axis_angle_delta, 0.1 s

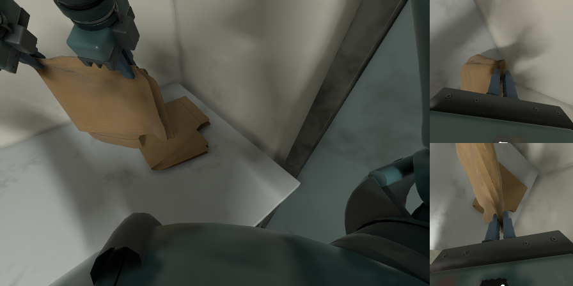R 501 10 1136, 43 -10 -90, 77 -47 42, 9. L 608 193 1137, 66 2 -75, 69 -42 60, 8. Base. Head -20 49. Camera 103 -27 1321, 62 -23 -75, -34 -94 0

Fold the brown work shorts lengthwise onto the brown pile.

right position: 0.3 -1.9 0.0; rotation: -0.32 -0.35 -0.88 5.7; gripper: 0.6
left position: 1.9 -2.8 0.0; rotation: -0.21 -0.58 -0.79 5.7; gripper: 0.6
base: 0.0 0.0 0.0
head: 0.0 -0.1
